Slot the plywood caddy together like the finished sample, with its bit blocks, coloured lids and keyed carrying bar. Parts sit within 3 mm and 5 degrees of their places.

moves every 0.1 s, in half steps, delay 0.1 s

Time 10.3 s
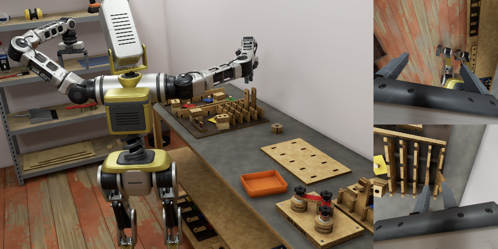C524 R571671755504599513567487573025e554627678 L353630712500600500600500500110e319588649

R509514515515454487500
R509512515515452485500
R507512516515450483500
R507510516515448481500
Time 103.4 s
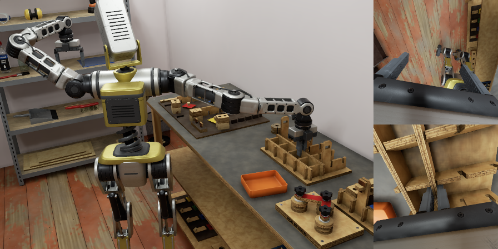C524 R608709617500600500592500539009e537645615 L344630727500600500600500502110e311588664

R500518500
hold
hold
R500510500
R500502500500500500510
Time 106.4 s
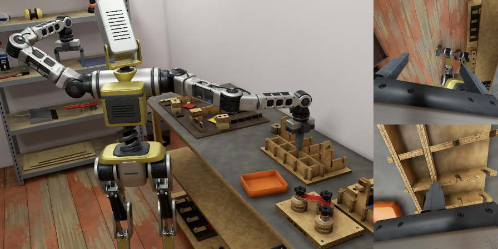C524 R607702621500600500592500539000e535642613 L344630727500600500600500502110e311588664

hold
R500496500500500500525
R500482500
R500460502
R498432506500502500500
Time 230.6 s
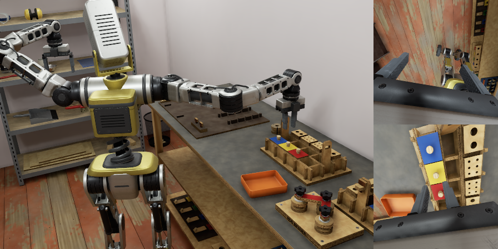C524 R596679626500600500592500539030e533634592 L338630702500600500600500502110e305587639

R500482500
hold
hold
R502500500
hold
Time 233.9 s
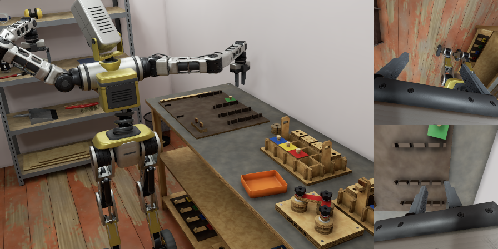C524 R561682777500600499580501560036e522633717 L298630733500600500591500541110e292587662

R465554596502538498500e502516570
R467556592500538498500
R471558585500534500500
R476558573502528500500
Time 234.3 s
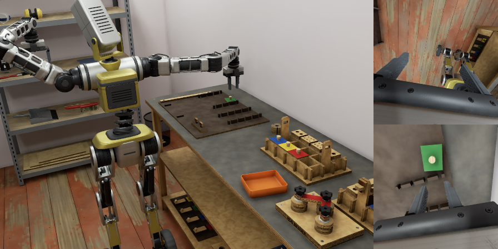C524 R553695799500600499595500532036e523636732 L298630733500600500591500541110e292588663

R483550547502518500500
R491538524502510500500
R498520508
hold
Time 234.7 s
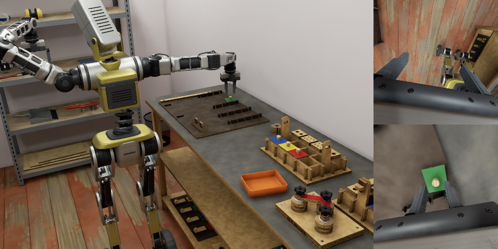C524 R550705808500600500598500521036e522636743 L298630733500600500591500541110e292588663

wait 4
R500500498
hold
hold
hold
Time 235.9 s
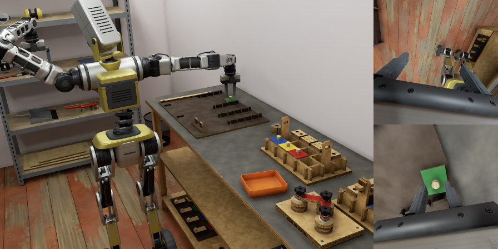C524 R550709807500600500598500521036e521636744 L298630733500600500591500541110e292588663

R500528500
R500514500500500498464
hold
R500500500500500500500
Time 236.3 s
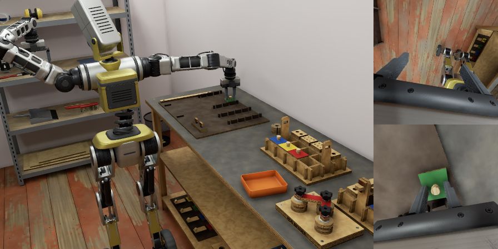C524 R550714808500600500598500521019e521637745 L298630733500600500591500541110e292588663

hold
R500496500
R500480500e501506488
R500458500
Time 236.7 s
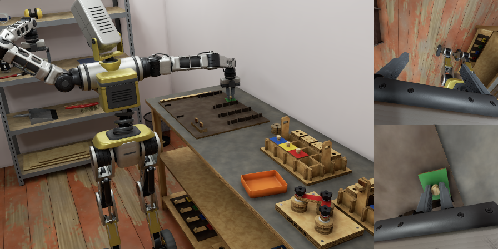C524 R550713807500600499598500521016e521637745 L298630733500600500591500541110e292588663

R500428500
R500404498
R500388500
R500384500
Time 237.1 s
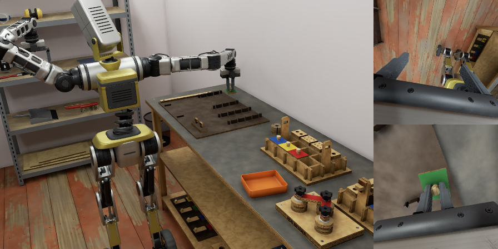C524 R550696807500600500598500521016e522636741 L298630733500600500591500541110e292588663

R500388500e498496508
R498398500
R500422500
R500450500
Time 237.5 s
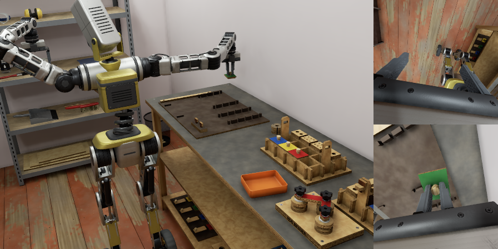C524 R550675807500600500598500521016e522635742 L298630733500600500591500541110e292588663

R500476502
hold
hold
R498500500
hold
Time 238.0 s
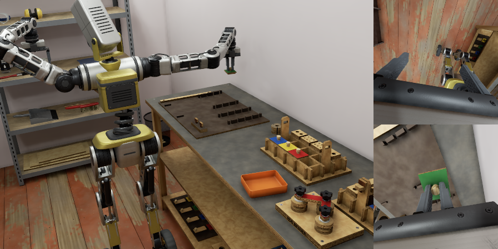C524 R550669807500600500598500521016e521634745 L298630733500600500591500541110e292588663

hold
B499500499
B494500496
B484500489
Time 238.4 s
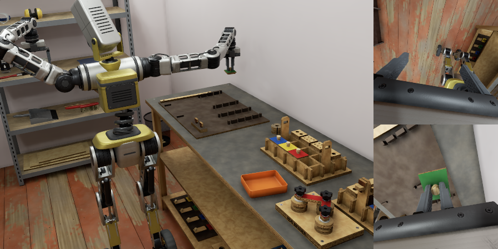C524 R550668807500600499598500521016e521634744 L299630733500600500591500541110e292588663

B472501480
B461501472
R504500494 L502498498 B452501466
B445502461
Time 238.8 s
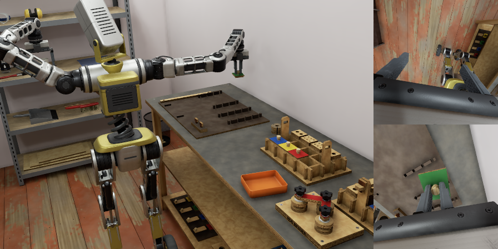C524 R562668785500600499599500514016e528633728 L306630728500600500594500535110e295588659

B439503456
B435503453
B433503451
B434503452
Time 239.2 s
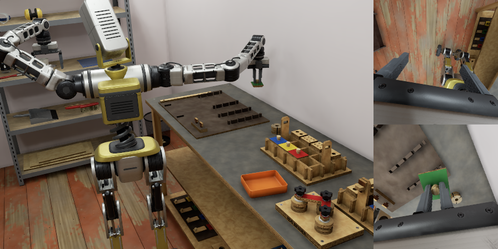C524 R583669738500600500600500501016e540634688 L321630716500600500597500522110e301587649

B436503453
R498498500 B440502457
B446502461
B454502466
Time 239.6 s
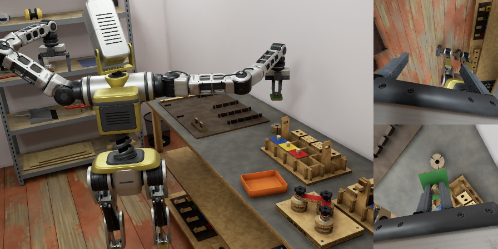C524 R597669687500600500599500488016e548634643 L335630701500600500600500509110e305587638

B463501473
R498500504 B474500481
R500500506 L500502502 B485500489
hold
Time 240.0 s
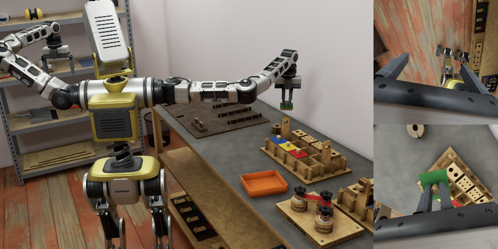C524 R601669660500600500598500480016e549634615 L341630692500600500600500501110e307588631

L498502502
L498500502
hold
hold
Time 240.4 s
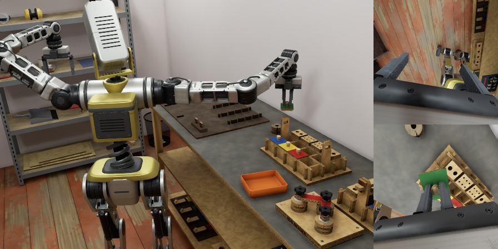C524 R601668660500600499598500480016e549633613 L341630693500600500600500501110e307588630

hold
hold
R503500480500494500500
R507498454498488498500
R510498422498480498500e485480445
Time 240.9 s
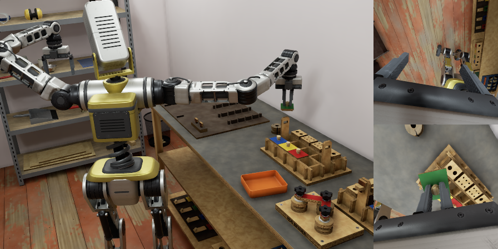C524 R601668658500600499598500482016e549633612 L341630693500600500600500501110e307588630

R514496399496474498500e478460431
R514492385496470496500e472464426
R515492381498468496500
R517494379498468496500
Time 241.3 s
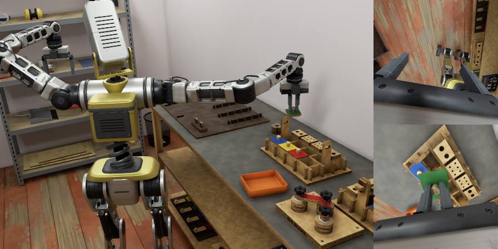C524 R604668638503600497600497499016e545628599 L341630692500600500600500501110e307588630

R517496379496468496500
R517496379496468496500
R516500383498468496500e474504461
R514522395498472496500e480516467
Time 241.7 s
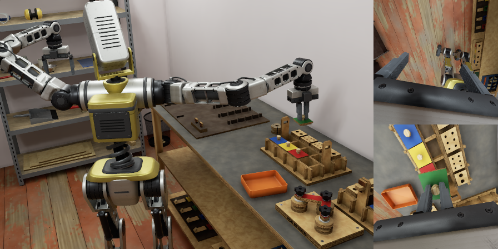C524 R608667612507600497597494523016e539626587 L341630692500600500600500501110e307588630

R513548415498478496500
R507572450498486498500
R503586482
R500592498
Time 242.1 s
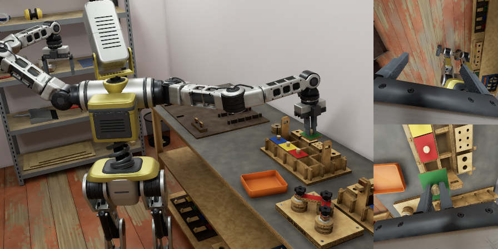C524 R610676594509600498592492539016e535630581 L341630692500600500600500501110e307588630

R500588500e496546498
R500570500
R500550502
R500524500
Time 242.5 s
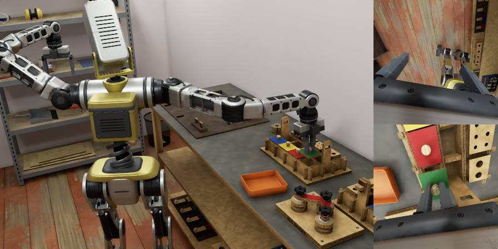C524 R610694594509600497592492539016e534639580 L341630692500600500600500501110e307587630

R500506500
hold
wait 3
R500498502
hold
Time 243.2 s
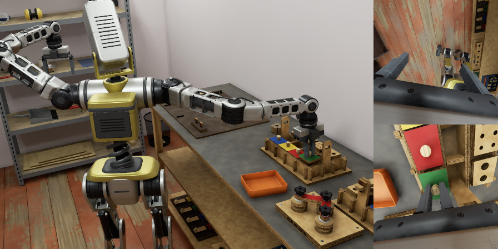C524 R610697594510600497592492539016e534640581 L341630693500600500600500501110e307587630

hold
hold
R500512500500498498500
R500520500498498498500
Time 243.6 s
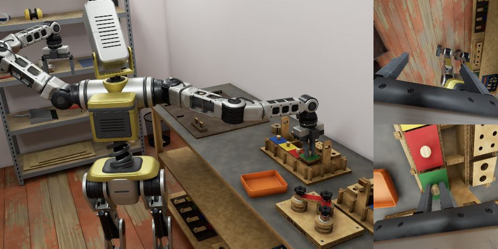C524 R610697594510599497592492539016e534640581 L341630693500600500600500501110e307587630

R496516500
R494508504500500502500
R496508502503500512500
R500510500507500520500
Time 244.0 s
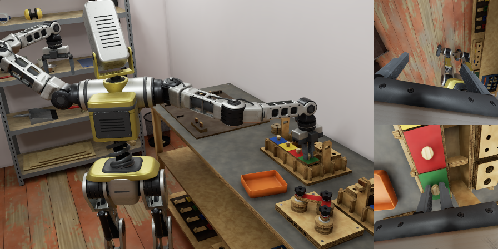C524 R610700594509600497591493540016e534641580 L341630692500600500600500501110e307587630

R504510500505500514500
R504508500
hold
R500502500500500500500
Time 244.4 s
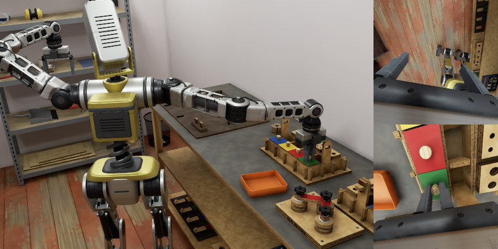C524 R610702594501600500592499540016e538642586 L341630693500600500600500501110e307587630

hold
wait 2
R500500500500500500514
hold
hold
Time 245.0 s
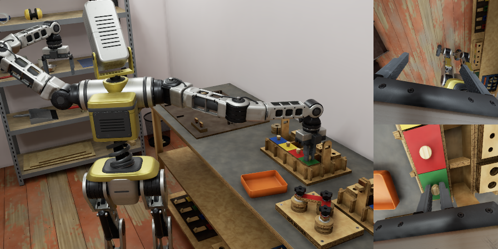C524 R610702594500600500592500540021e538642586 L341630693500600500600500501110e307587630

hold
R500498500
R500484500
R500466500
R500440500
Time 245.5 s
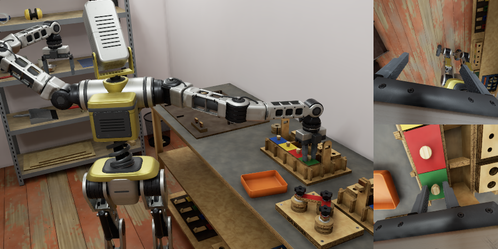C524 R610701594500600500592500540030e538641586 L341630693500600500600500501110e307587630

R500422500
R500414500e502468500
R498420500e502466502
R500438500e500472504
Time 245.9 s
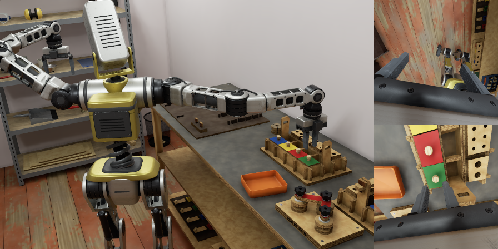C524 R610688594501600500592500540030e538634585 L341630693500600500600500501110e307587630

R500460500
R500482502
R500494500
hold
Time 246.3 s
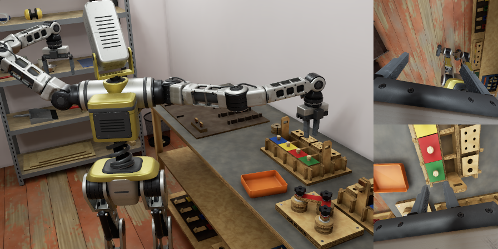C524 R610676594501600500592500540030e539630586 L341630693500600500600500501110e307588630

hold
B501500501
B506500504
B516500511
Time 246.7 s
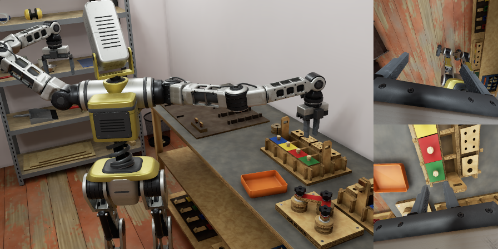C524 R610676595500600500592500540030e539630586 L341630692500600500600500501110e307588630

B527500519
B538501526
R500500506 B547502533
B555502539
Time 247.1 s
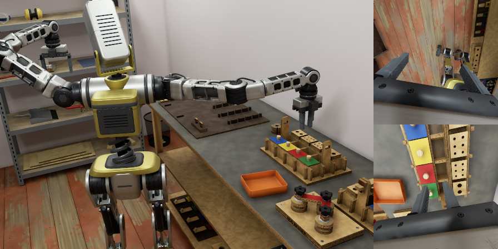C524 R610676619500600500589500545030e540630603 L336630700500600500600500508110e306588635

L498502502 B561502543
B565502545
L498500500 B567503547
R500498500 B567503548
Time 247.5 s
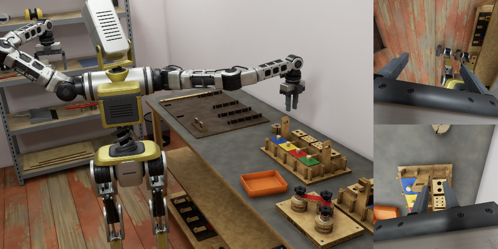C524 R607676664500600500583500555030e538630643 L325630713500600500598500519110e302588646

B565503546
B561503543
B555503539
B548502535
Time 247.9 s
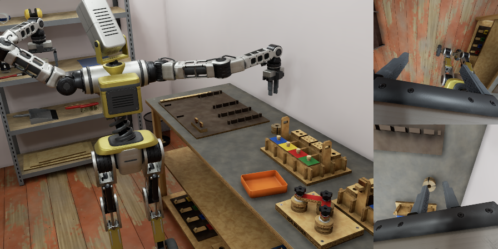C524 R595676723501600500574500567030e531630687 L308630728500600500594500533110e297588657

B539501528
B530500521
R502502496 B519500513
R502500494 L502500498
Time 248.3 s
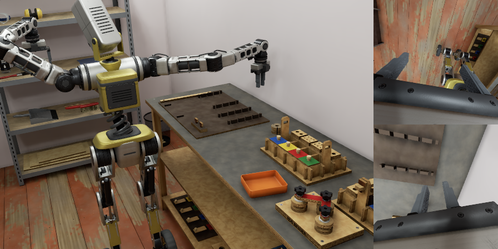C524 R585676752501600499569500573030e523630714 L298630735500600500591500541110e292588663

hold
hold
hold
L500500504
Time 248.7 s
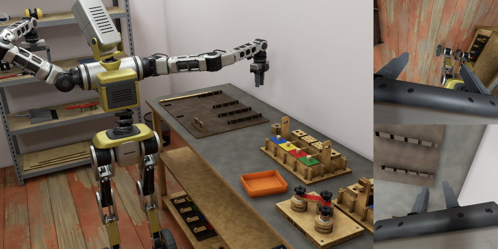C524 R585676752501600500568500573030e522630717 L298630735500600500591500541110e292588664

hold
hold
hold
hold
R485504511500496500508
